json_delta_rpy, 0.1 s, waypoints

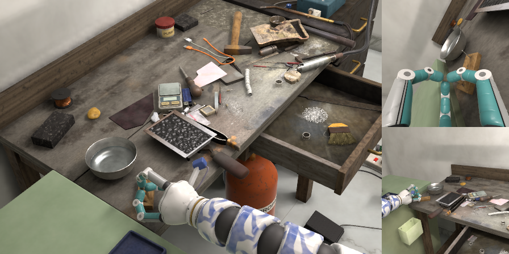R 969 -22 59, 99 -1 -17, -17 -5 -98, 9, tips 0 -13 130, 10 6 129, -11 6 129. Camera 412 464 837, 49 -58 -65, -79 -61 -5

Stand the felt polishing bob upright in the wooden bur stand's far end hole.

{"arm": {"position": {"x": -2.0, "y": -0.5, "z": -3.6}, "rotation": {"roll": 0.4, "pitch": 0.7, "yaw": 0.0}, "grip": 0.00, "thumb": {"thumb_x": 0.0, "thumb_y": 9.9, "thumb_z": -7.1}, "index": {"index_x": -15.5, "index_y": -7.4, "index_z": -12.9}, "middle": {"middle_x": 16.0, "middle_y": -7.0, "middle_z": -12.0}}}
